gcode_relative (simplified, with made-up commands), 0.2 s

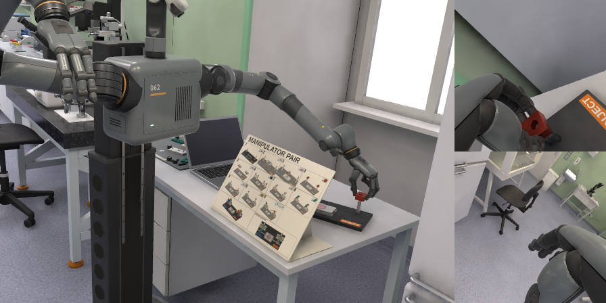R 337 -447 532, 0 0 -100, 98 -19 0, 96, tips 17 -13 122, 29 106 123, 6 107 125, -18 107 121. L 537 558 97, 0 1 -100, -99 -15 0, 26, tips 17 -26 123, 26 -69 124, 6 -69 124, -14 -43 56. Base. Camera 1141 -927 715, -61 73 -31, 75 66 7

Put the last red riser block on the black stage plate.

T2 G91 G1 X0.1 Y0.3 Z-8.8 A0.0 B0.0 C0.0 S10.9
